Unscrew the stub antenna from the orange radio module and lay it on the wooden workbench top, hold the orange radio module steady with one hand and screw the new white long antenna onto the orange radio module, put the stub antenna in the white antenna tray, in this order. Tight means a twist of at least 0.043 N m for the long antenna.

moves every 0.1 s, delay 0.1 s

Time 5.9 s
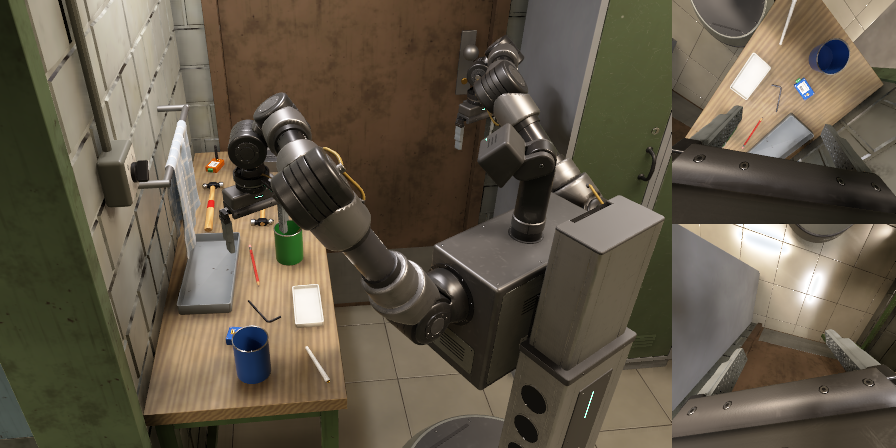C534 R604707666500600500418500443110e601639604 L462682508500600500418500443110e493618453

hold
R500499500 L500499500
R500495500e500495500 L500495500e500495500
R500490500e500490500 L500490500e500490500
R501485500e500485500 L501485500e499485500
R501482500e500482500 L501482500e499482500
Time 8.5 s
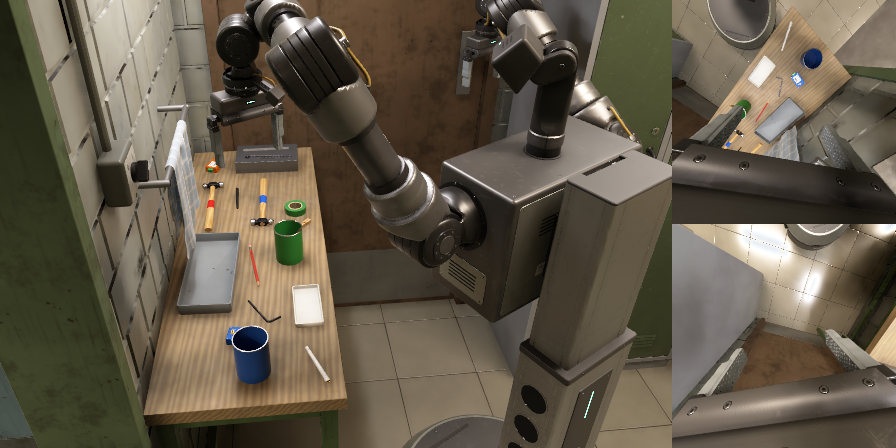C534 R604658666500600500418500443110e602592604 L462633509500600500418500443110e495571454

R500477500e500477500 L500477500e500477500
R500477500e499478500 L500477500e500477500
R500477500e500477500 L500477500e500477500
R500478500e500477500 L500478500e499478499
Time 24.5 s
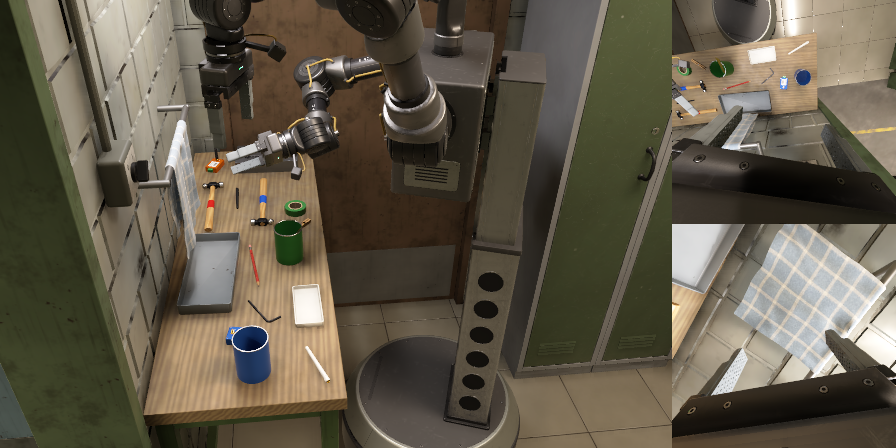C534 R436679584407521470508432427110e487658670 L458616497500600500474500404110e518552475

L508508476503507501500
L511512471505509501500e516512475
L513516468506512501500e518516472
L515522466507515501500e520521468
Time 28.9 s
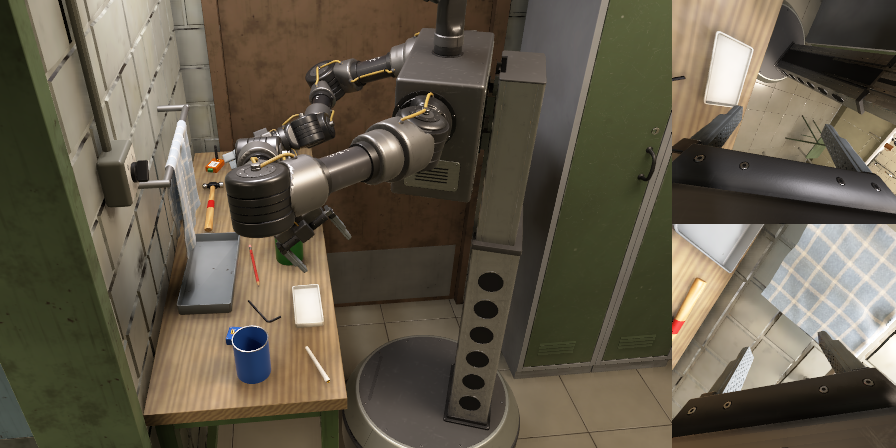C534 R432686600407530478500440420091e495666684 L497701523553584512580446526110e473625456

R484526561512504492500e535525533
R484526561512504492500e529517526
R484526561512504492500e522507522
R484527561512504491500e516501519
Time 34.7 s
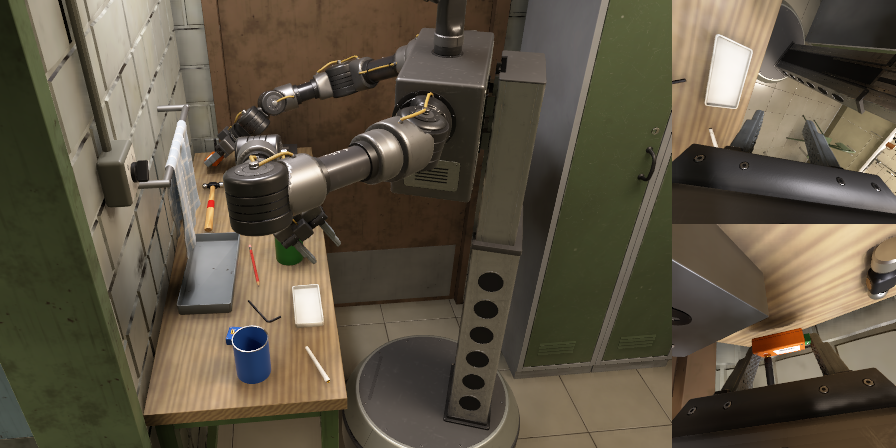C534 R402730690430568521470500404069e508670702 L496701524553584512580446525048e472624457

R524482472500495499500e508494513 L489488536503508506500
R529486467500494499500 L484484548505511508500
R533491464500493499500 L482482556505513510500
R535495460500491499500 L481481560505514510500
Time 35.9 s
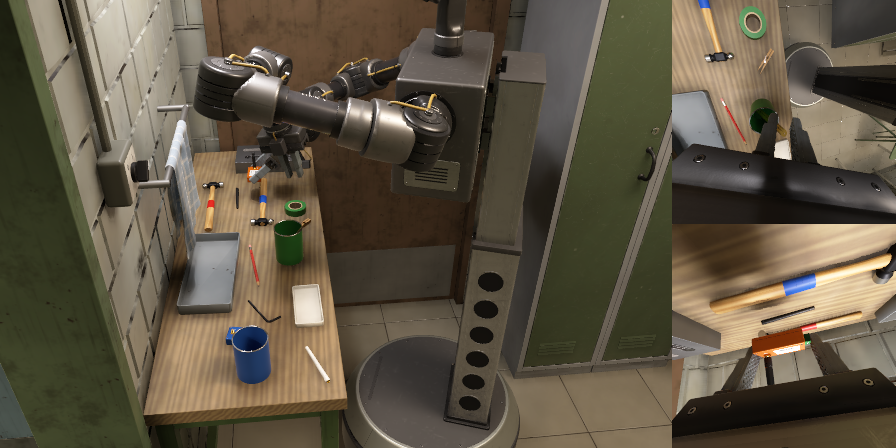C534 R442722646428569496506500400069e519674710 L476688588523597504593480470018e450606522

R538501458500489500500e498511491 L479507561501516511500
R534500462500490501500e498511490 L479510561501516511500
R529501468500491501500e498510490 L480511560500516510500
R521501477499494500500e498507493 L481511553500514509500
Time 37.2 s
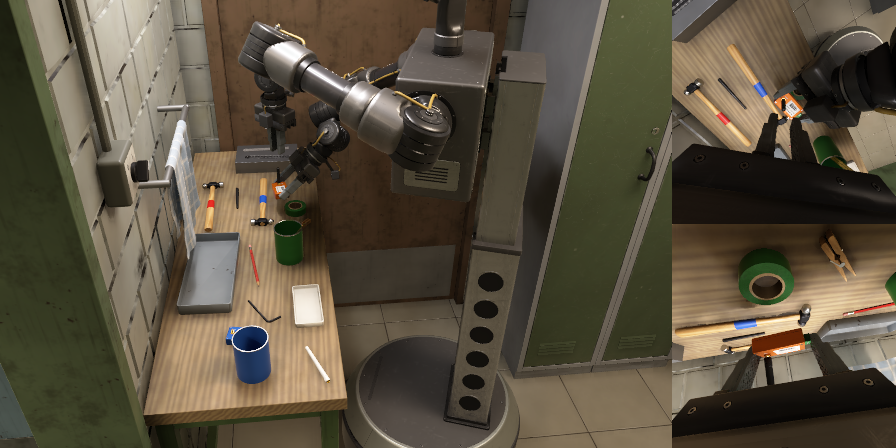C534 R461723625429568482525500403069e517680704 L461695631500600500577500436018e466605572

L500503500
L500507499
L500513499
L499517498
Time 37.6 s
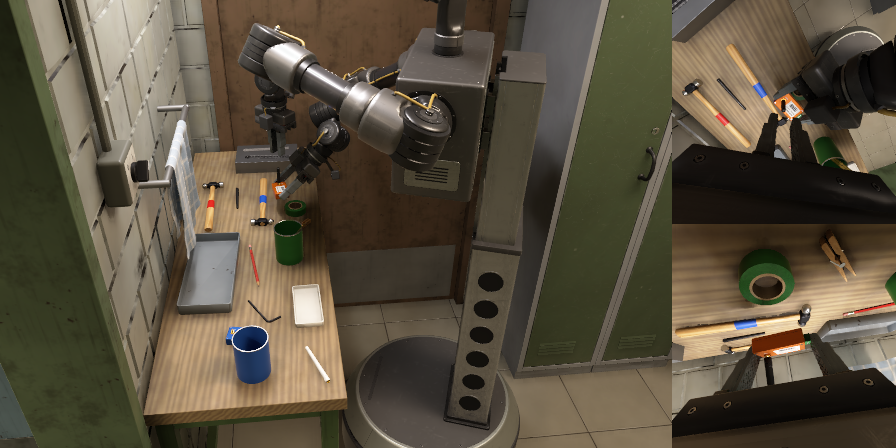C534 R461723625429568482525500403069e517680704 L461696631501600500577500436018e466606573

L499520498
L499522498
L500520499
L500518500
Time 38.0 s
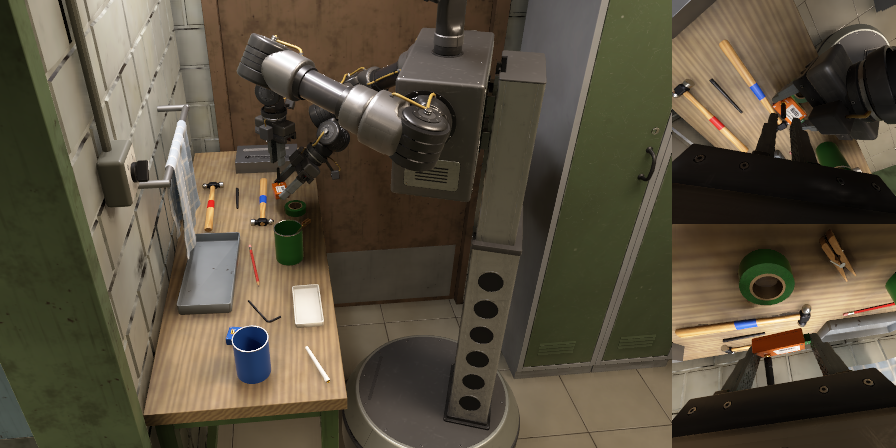C534 R461723625429568482525500403069e517680704 L461705630501600500577500436018e465611573

L500514500
L500511500
L501507500
L500504500
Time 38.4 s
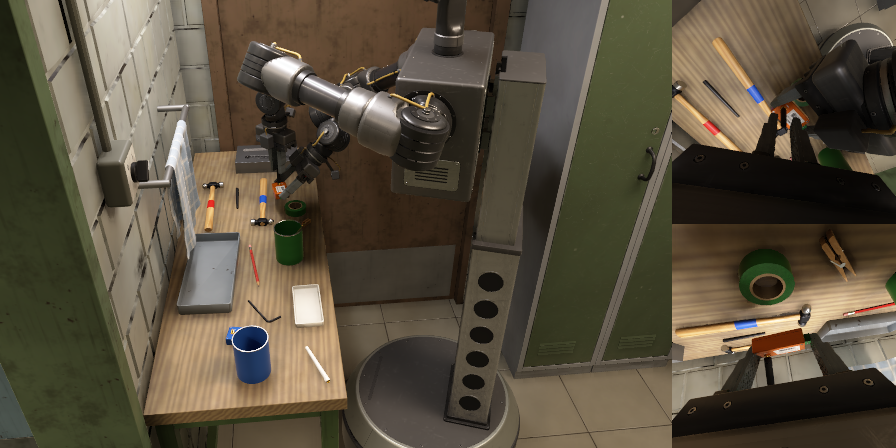C534 R461723625429568482525500403069e517680704 L461710630501600500577499436018e464615574

hold
L500500500
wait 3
L500500500501500500482
hold
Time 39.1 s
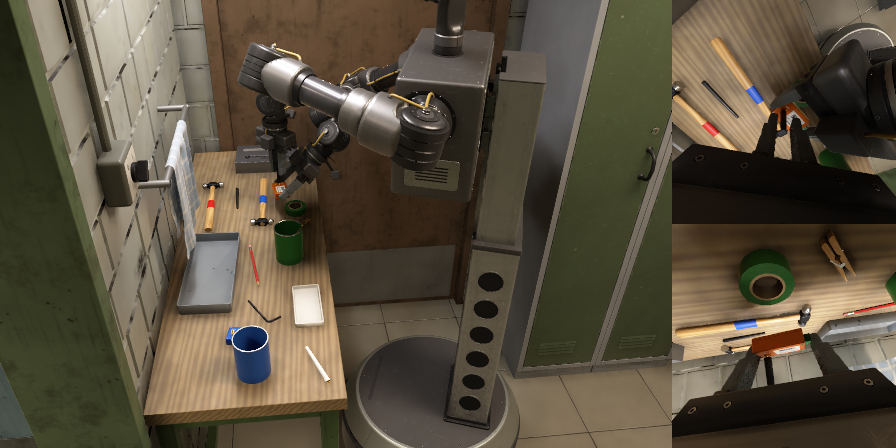C534 R461723625429568482525500403069e517680704 L461711630500600500577500436018e464616574

hold
hold
hold
hold
L500500499499491500500
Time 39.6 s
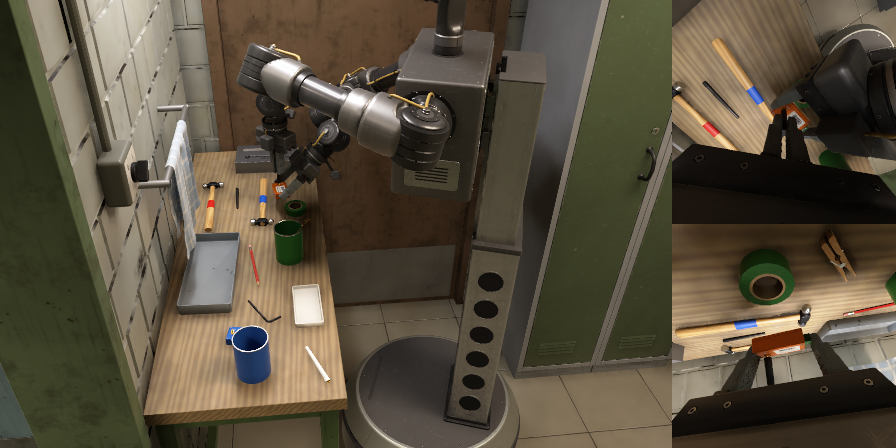C534 R461723625429568482525500403069e517680704 L461711630500600501577500436007e464616573

L500500499499477500500
L500500500500462500500
L500500500500451500500
L500500500500445500500
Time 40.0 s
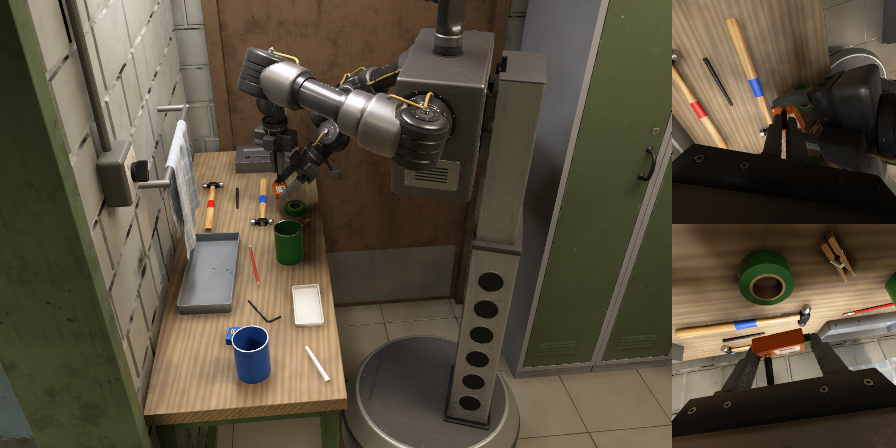C534 R461723625429568482525500403069e517680704 L461711630500600500595500467007e463618573

L501500499500443499500e498506498
L501500499500443499500e500500500
L501500499500443499500e501497501
L501500500500443499500e501498501
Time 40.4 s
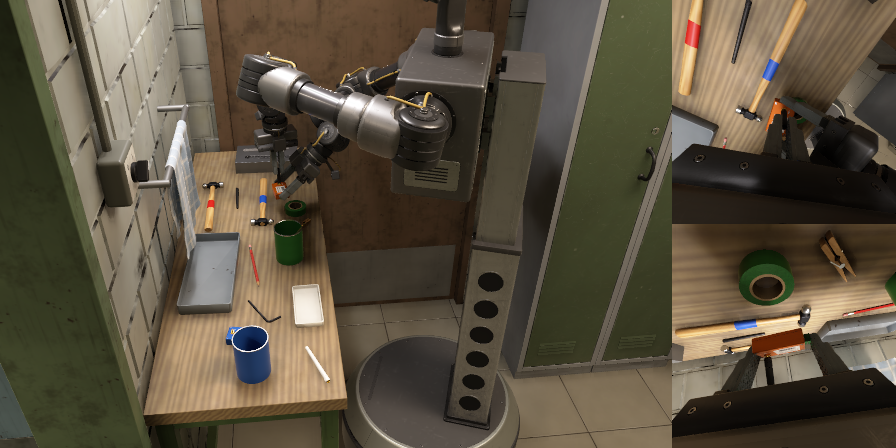C534 R461723625429568482525500403069e517680704 L461711630500600501586500552007e462621572

L501500500500443499500e500500500
L501499500500443499500e500500500
L501499499500443499500e500500500
L501500499500443499500e500500500
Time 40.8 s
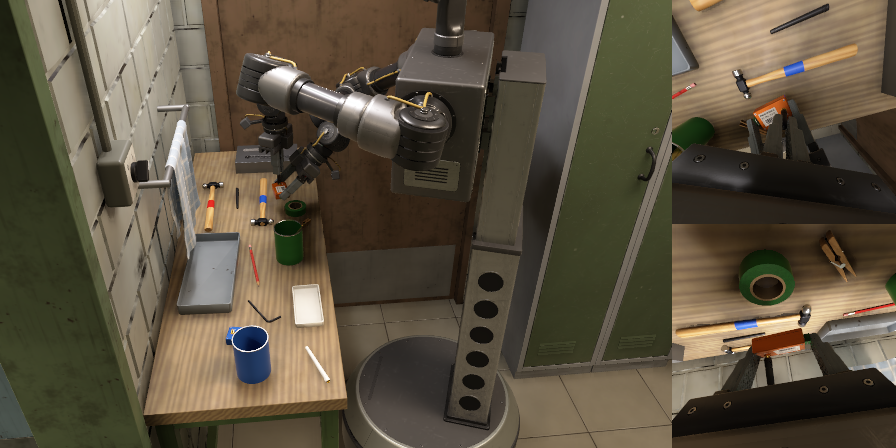C534 R461723625429568482525500403069e517680704 L461711630500600501533499594007e462621572

L501500500500443499500e501498501
L501500500500443499500
L501500500500443499500e500501500
L501500500500443499500e500501500
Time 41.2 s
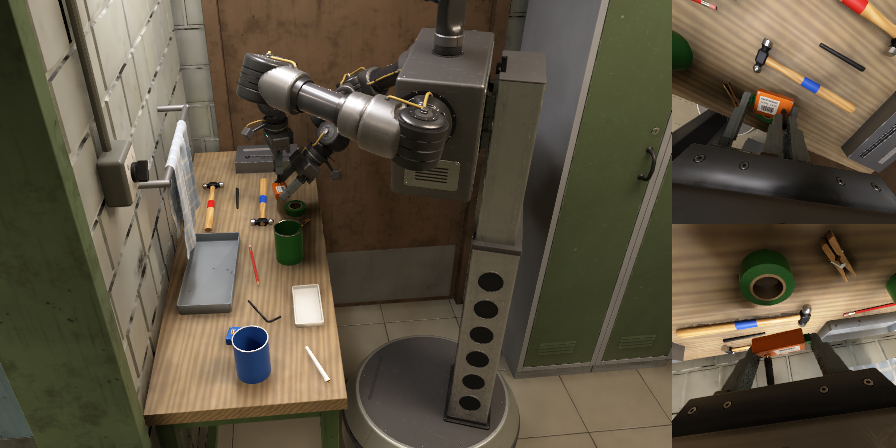C534 R461723625429568482525500403069e517680704 L461711630499600500457499590007e462621573

L500500500500442499500e501498501
L501500500500443499500e500500500
L501500500500443499500e499502499
L501500500500443499500e500500500
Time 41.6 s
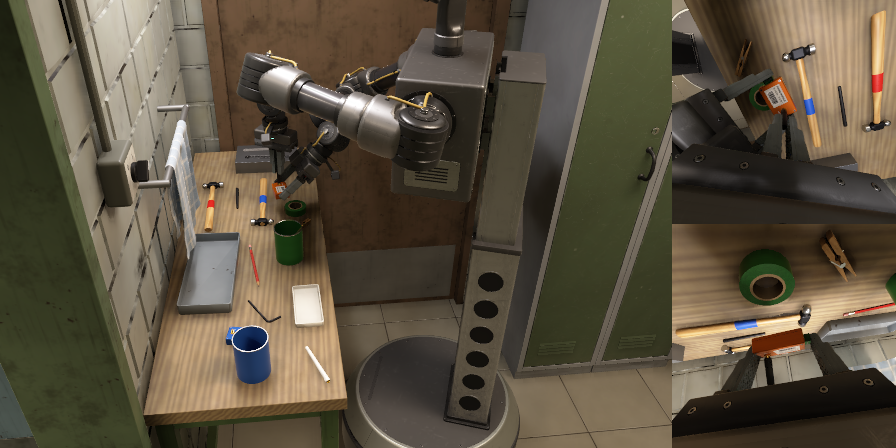C534 R461723625429568482525500403069e517680704 L461711630499600500406500533007e463621573

L500500500501443499500e500500500
L500500500501443499500e499498498
L500500500500443499500
L501500500500447499500
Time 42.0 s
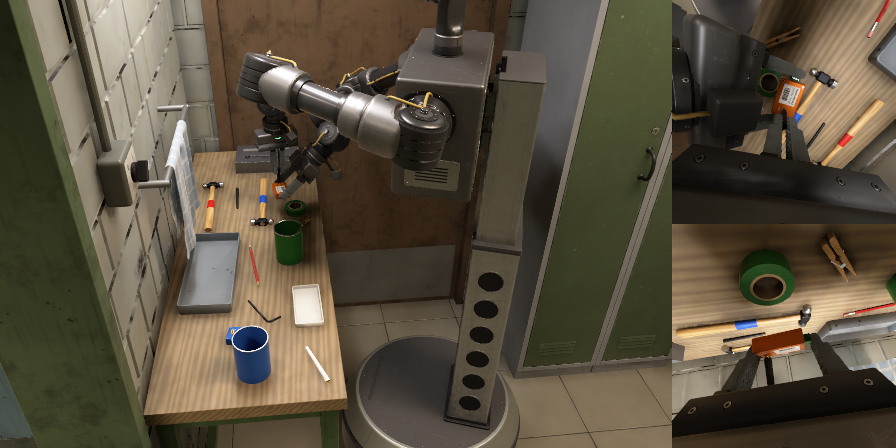C534 R461723625429568482525500403069e517680704 L461711630500600500410500456007e463621573

L501500500500453500500e498505498
L500500500501466500500e500496499
L500500499500483500500
hold
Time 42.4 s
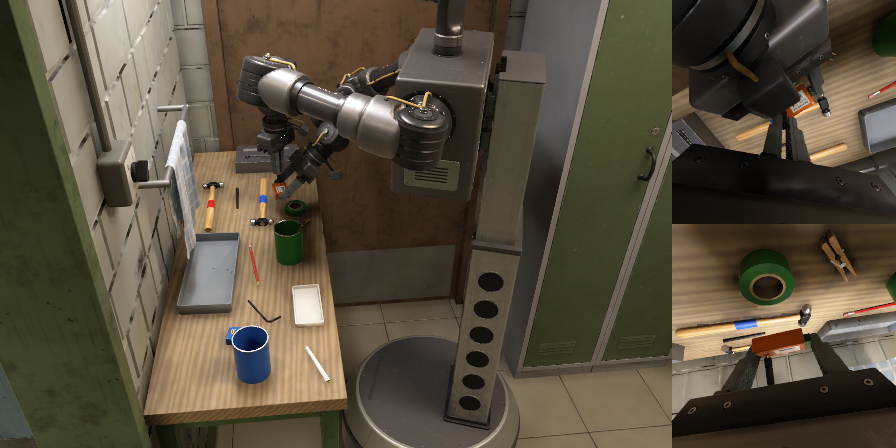C534 R461723625429568482525500403069e517680704 L461711630500600500448500415007e462622573

L500500500
hold
L500500500500500500514
L501500500501500500510
hold
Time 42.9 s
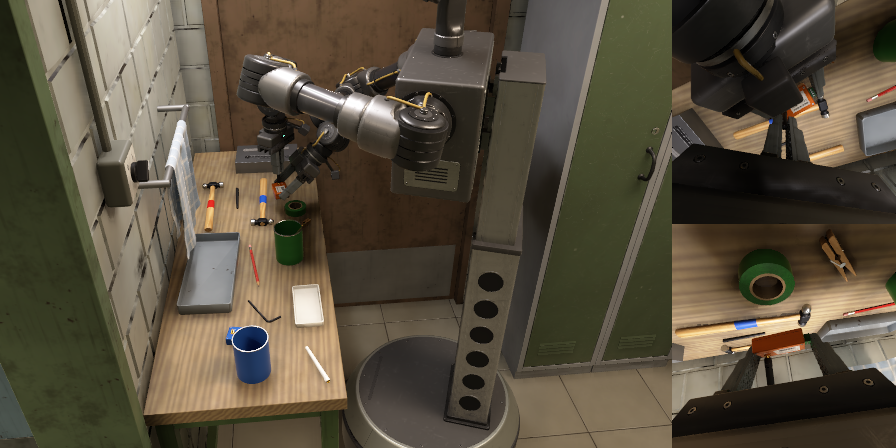C534 R461723625429568482525500403069e517680704 L461711630500600500449500414007e462621573

hold
L500500500500503500500
L500500500500515500500
L500500500500530500500
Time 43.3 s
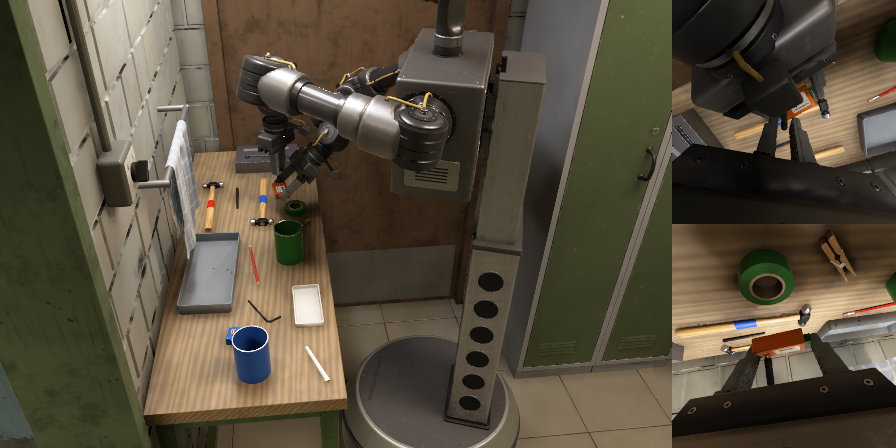C534 R461723625429568482525500403069e517680704 L461711630500600501448501414017e462622572

L500500500500545500500
L500499500500553500500e505485504
L500499500500556501500
L500499499500557501500
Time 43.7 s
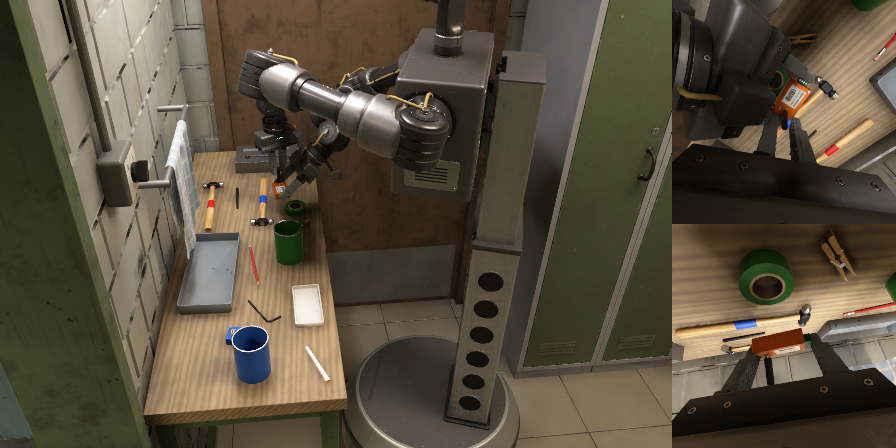C534 R461723625429568482525500403069e517680704 L461711630500600500408501462017e464616574

L501500500500557501500
L500500500500557500500
L500500500500557500500
L500499499500557500500e501497501
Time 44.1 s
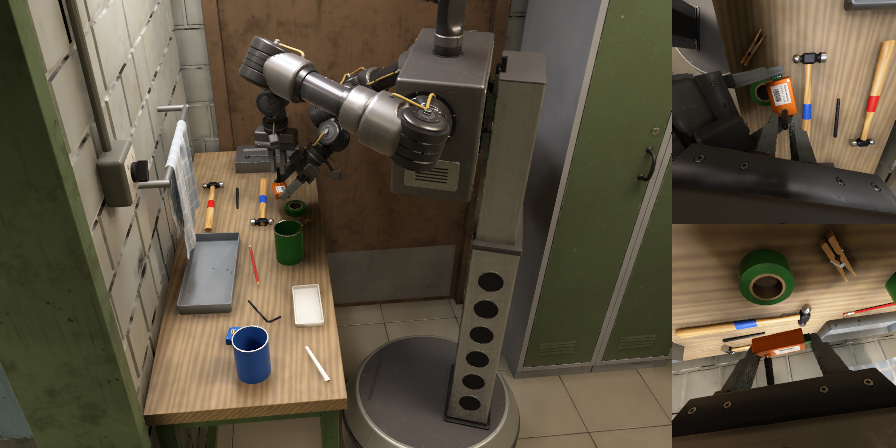C534 R461723625429568482525500403069e517680704 L461711630500600500404500529017e465613575

L500500500500557501500
L500500500500557501500e499501499
L500500500500557501500e499502499
L500500500500557500500
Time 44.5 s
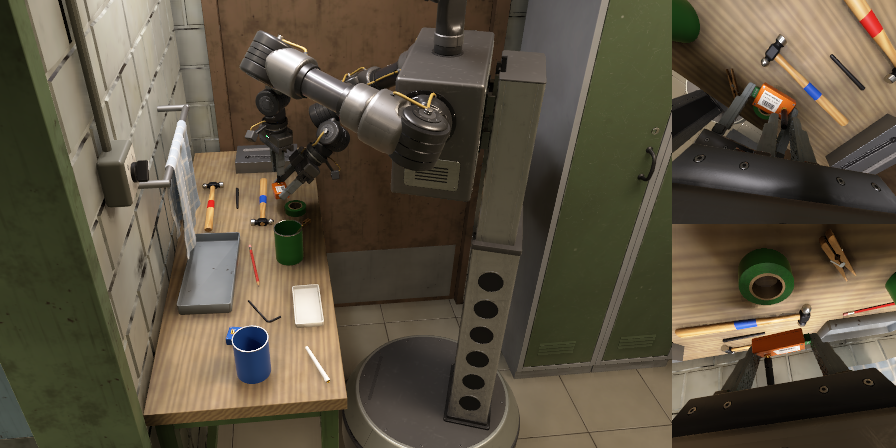C534 R461723625429568482525500403069e517680704 L461711630500600500453500588017e466611575

L500500500500557500500e500499499
L500500500500557500500e499502499
L500499500500557500500e499500498
L500500500501557501500e500499500
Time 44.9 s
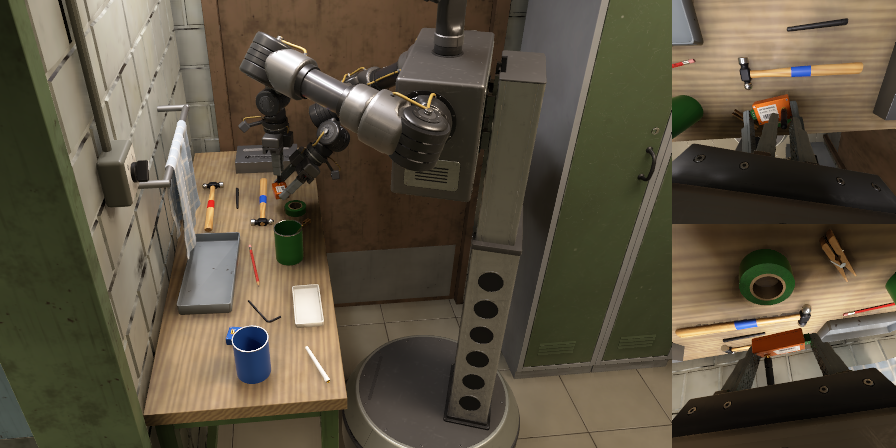C534 R461723625429568482525500403069e517680704 L461711630500600500538500592017e466612575

L501500500501557501500e499501499
L501500499500558500500e500500500
L500500499500557500500e500500500
L499500500500557501500e500500500
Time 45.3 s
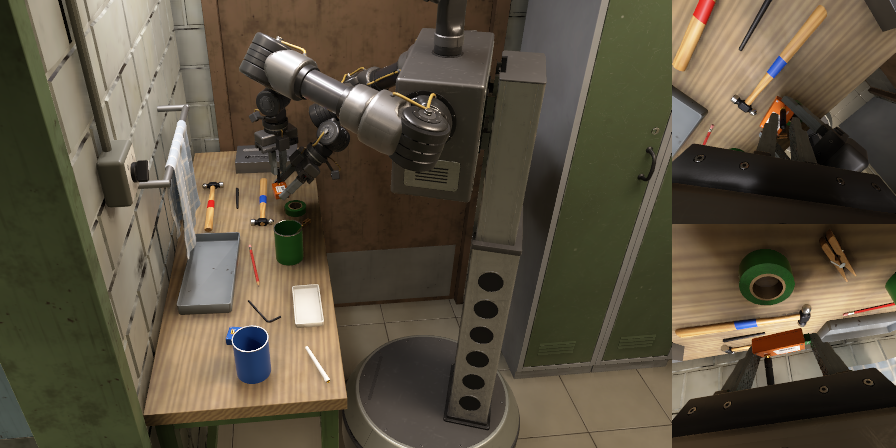C534 R461723625429568482525500403069e517680704 L461711630500600500588500547017e466612575

L500500500500556501500e500500500
L500499500500556500500e500500500
L500499500500551500500e499501499
L500500500500542500500
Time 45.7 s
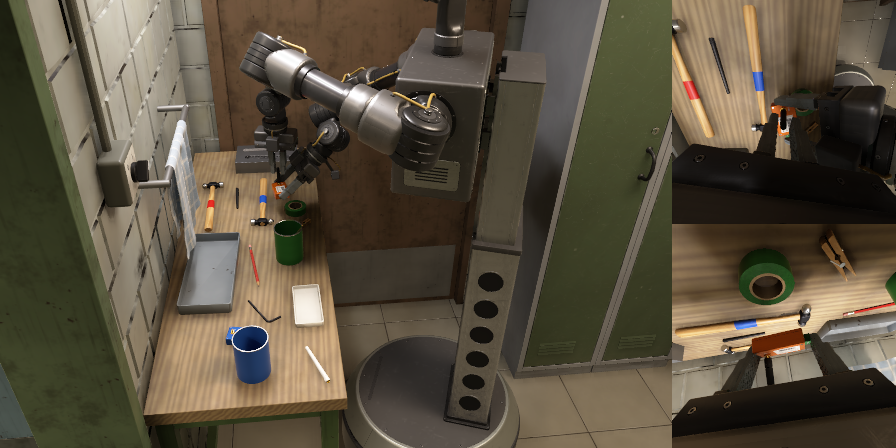C534 R461723625429568482525500403069e517680704 L461711630500600500596500471017e466611575

L500500500500526500500e500500500
hold
hold
L500500499500500500483
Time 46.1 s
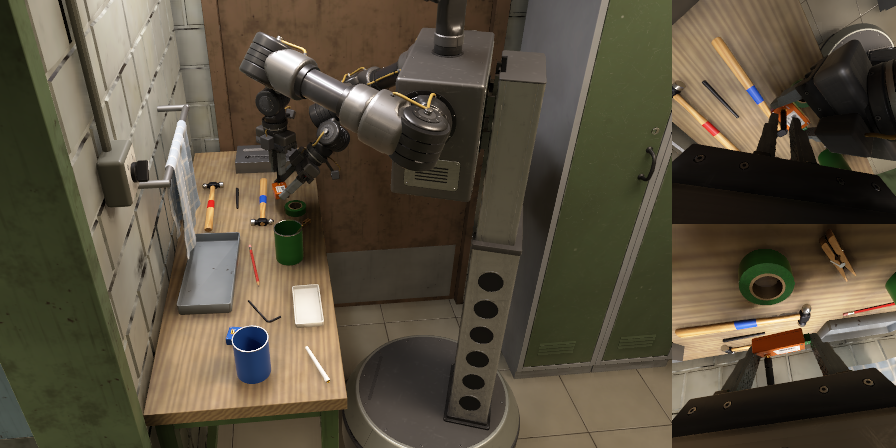C534 R461723625429568482525500403069e517680704 L461711630500600500577500436017e466612575

hold
hold
hold
L501500500500497500500
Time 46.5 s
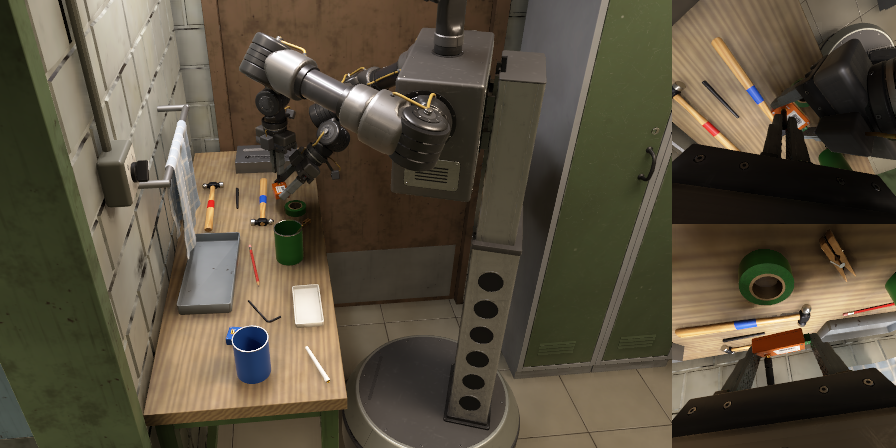C534 R461723625429568482525500403069e517680704 L461711630500600500577500436007e466612575

L500500500500484500500
L500500500500469500500
L500500500500456500500
L500500500500448500500
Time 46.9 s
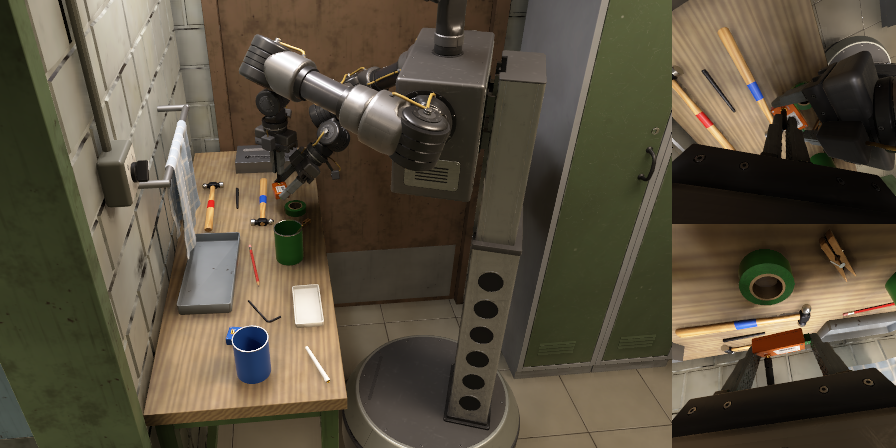C534 R461723625429568482525500403069e517680704 L461711630500600500588500453007e465613575

L501500499500444499500
L501500499500443499500
L501500499500443499500
L500500500500444499500e499507500
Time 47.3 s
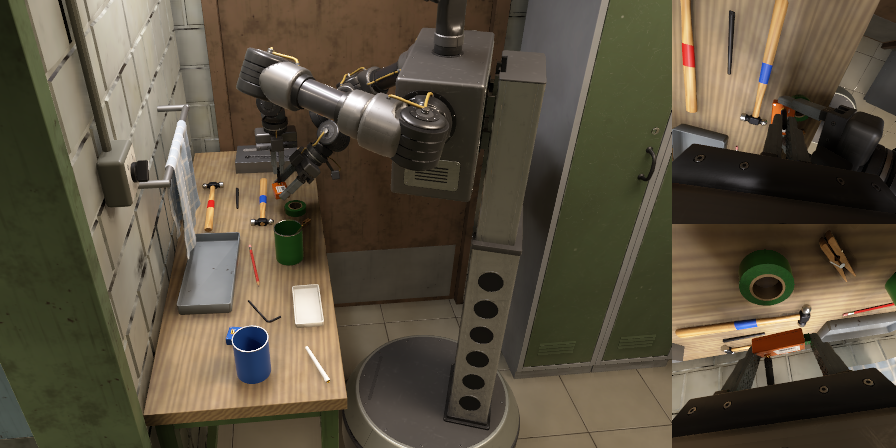C534 R461723625429568482525500403069e517680704 L461711630500600501594500535007e462621572

L500500500500443499500e501502502
L501500500499442499500e501498501
L501500500500442499500e501498501
L501500499500444499500
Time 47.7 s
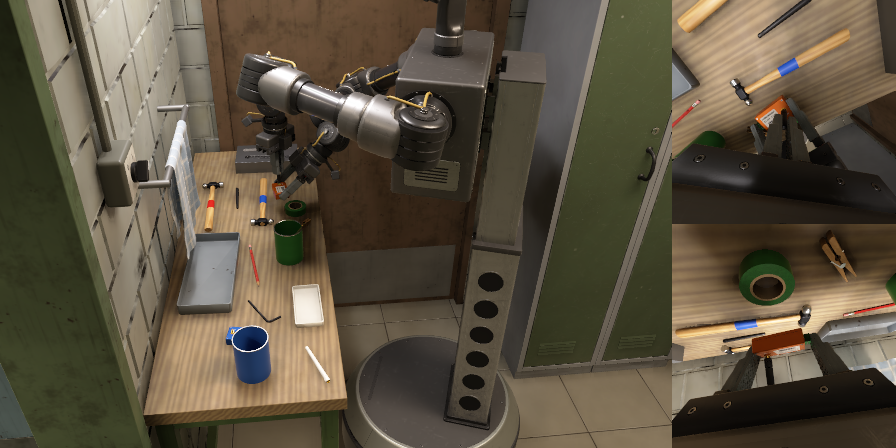C534 R461723625429568482525500403069e517680704 L461711630500600501550500586007e462621573

L501500499500444499500e500499500
L501500499500442499500e500500500
L501500500500442499500e501498501
L501500500500443499500e500504501
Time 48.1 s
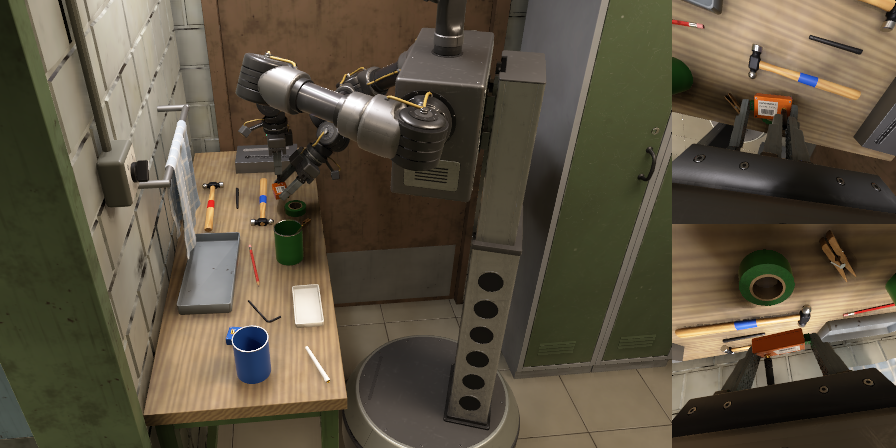C534 R461723625429568482525500403069e517680704 L461711630500600501475499597007e462620572

L501500500500443499500e500500500
L501500500500443499500e500500500
L501500500500443499500e500501500
L501500500500444499500e500500500
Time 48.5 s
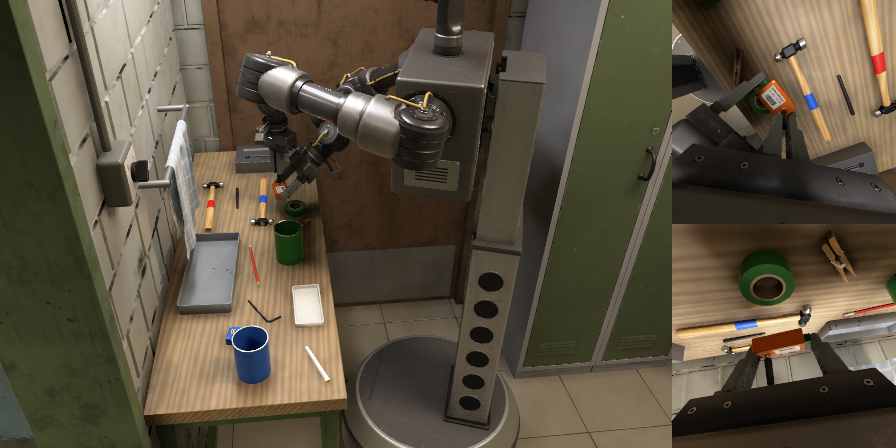C534 R461723625429568482525500403069e517680704 L461711630499600500409499542007e462621573

L500500500500443499500e500500500
L500500500500443499500e500500500
L501500500500443499500e499503499
L501500500501444499500e499502499
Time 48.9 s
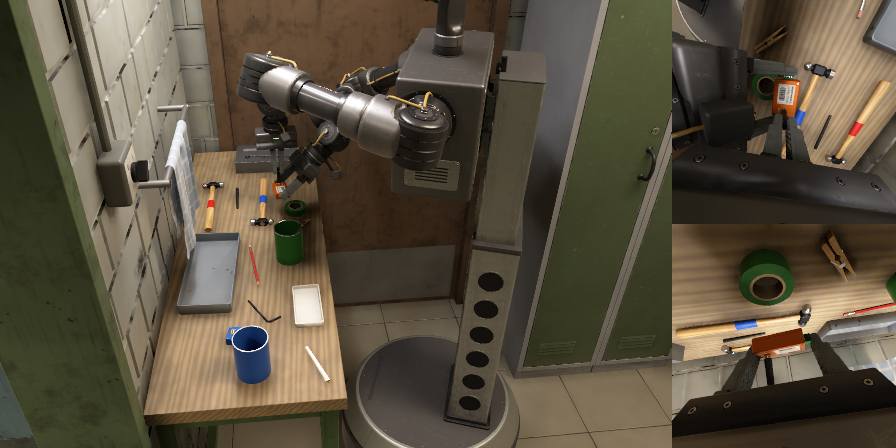C534 R461723625429568482525500403069e517680704 L461711630500600500406500466007e463621573

L501500500501449499500
L500500500500458499500
L500501500500474499500
hold
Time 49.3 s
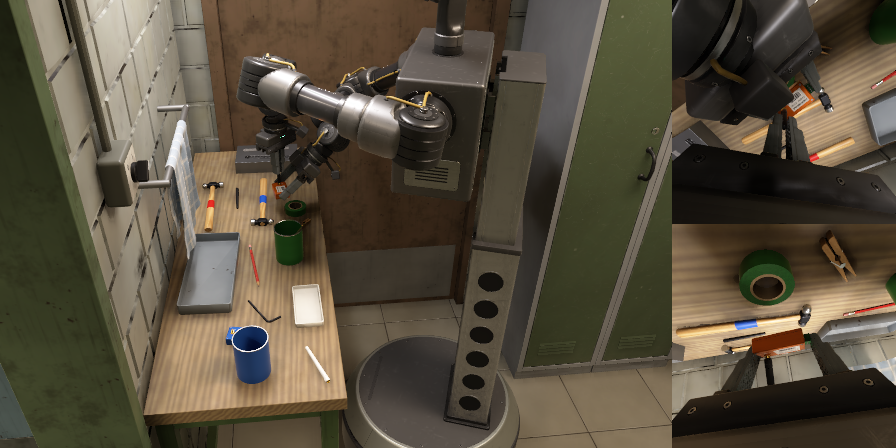C534 R461723625429568482525500403069e517680704 L461711630500600500445500416007e462623572

hold
L501500499500500500500
hold
hold
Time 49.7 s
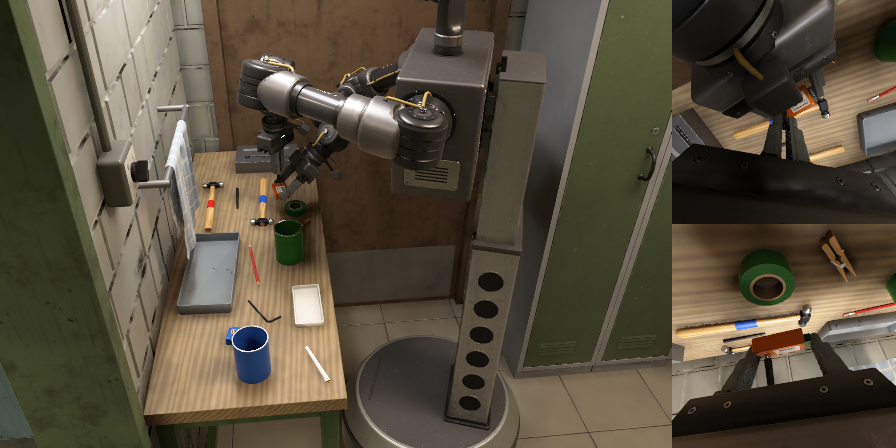C534 R461723625429568482525500403069e517680704 L461711630500600500449500414007e462624572

L500500500500500500514
L500500500500500500510
hold
hold
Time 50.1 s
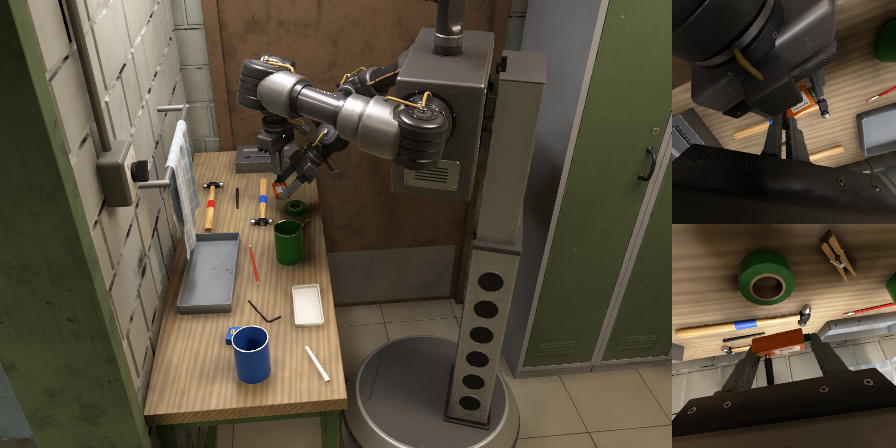C534 R461723625429568482525500403069e518680704 L461711630500600500449500414014e462624572

hold
hold
L500500500500508500500e502494502
L501500500500523500500
L501500500500538500500
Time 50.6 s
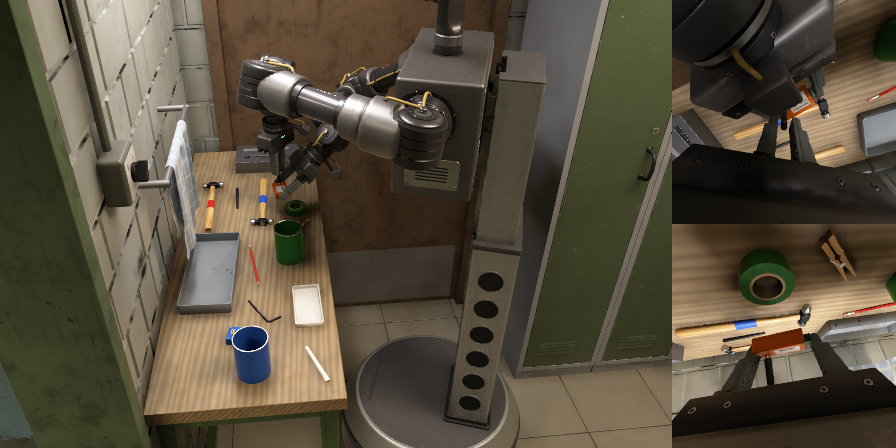C534 R461723625429568482525500403069e517680704 L461711630500600500443500418017e462622573

L500499500500549500500
L500500500500555500500
L500499500500557501500e505483503
L500500499500557501500
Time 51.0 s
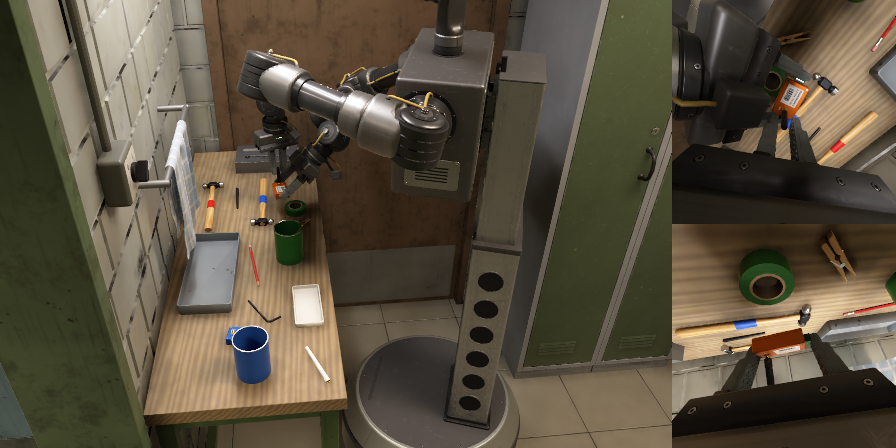C534 R461723625429568482525500403069e517680704 L461711630501600500404500471017e464617574

L500499500500557500500
L500500500500557500500
L500500500501557500500
L500500499501558500500e501496500
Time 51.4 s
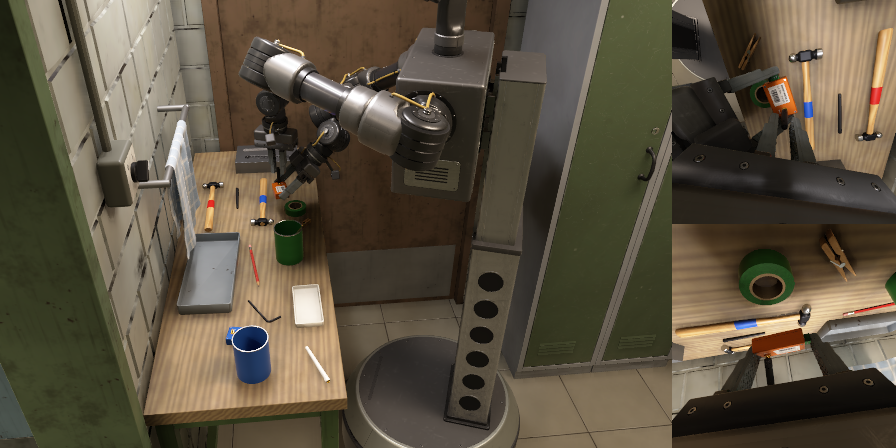C534 R461723625429568482525500403069e517680704 L461711630500600500407500538017e465613575

L500499499500557501500e500500500
L500499500500556501500e500501500
L500500500500557501500e501498501
L500500500500556500500e500500500
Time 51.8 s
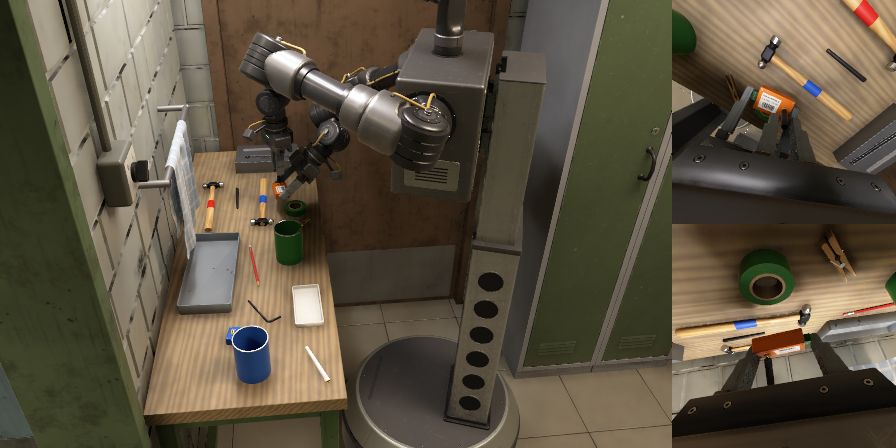C534 R461723625429568482525500403069e517680704 L461711630500600500471500596017e466612575

L500500500500557500500e500500500
L500500500500557500500e500500500
L500500500500558501500e501499501
L500500500501557501500e499500499
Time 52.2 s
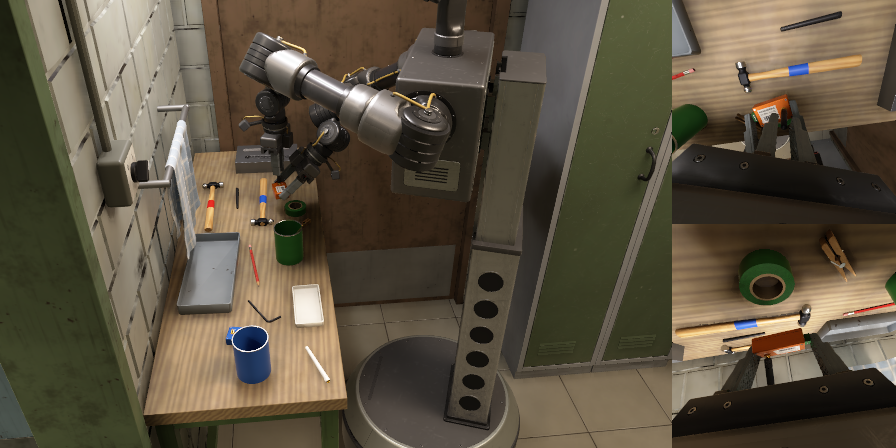C534 R461723625429568482525500403069e517680704 L461711630500600500538500592017e466612575

L501500500501557500500e499501499
L500499500500557500500e500500500
L500500500500557501500e500501500
L500500500500557501500e500500500
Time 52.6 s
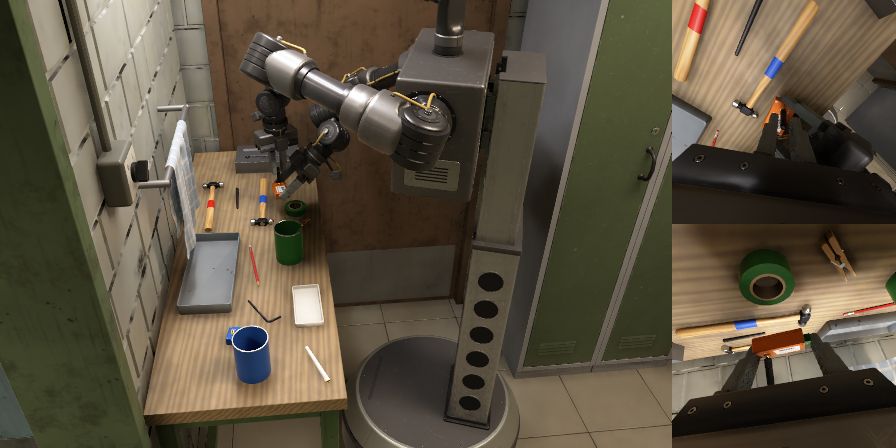C534 R461723625429568482525500403069e517680704 L461711630500600500593499538017e466612575

L501500499500557500500e500499500
L500499499500554500500e499501499
L500500500500547500500
L500500500500533500500
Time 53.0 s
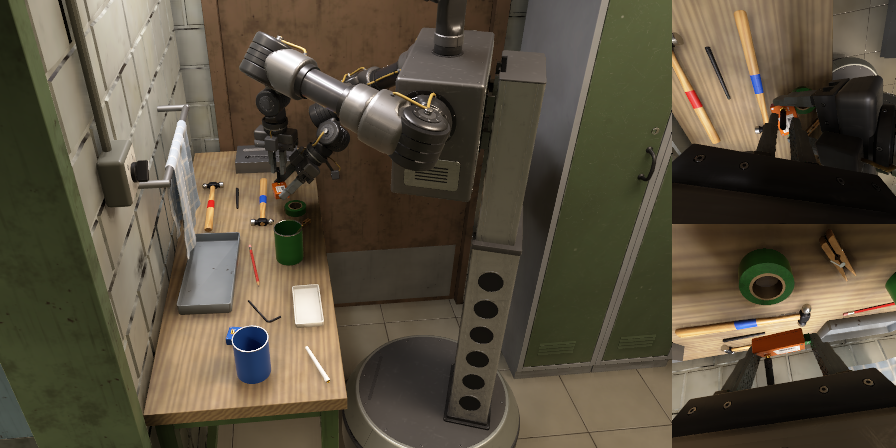C534 R461723625429568482525500403069e517680704 L461711630500600500593500462017e466611575

L500500500500518500500
hold
hold
L500500500500499500483
